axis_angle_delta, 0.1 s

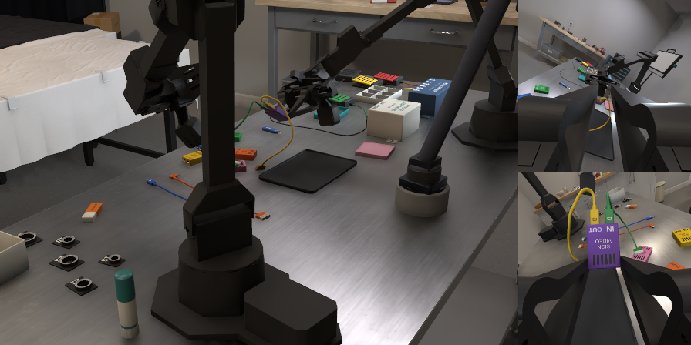R 338 13 116, -13 92 -37, 96 2 -29, 34. L 356 200 241, 13 -99 -1, -88 -12 47, 15. Camera -524 988 535, 64 -66 -39, -72 -69 -1

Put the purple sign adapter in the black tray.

right position: -1.0 -1.2 -1.8; rotation: -0.91 -0.32 0.25 8.1; gripper: 2.4
left position: 0.0 0.0 0.0
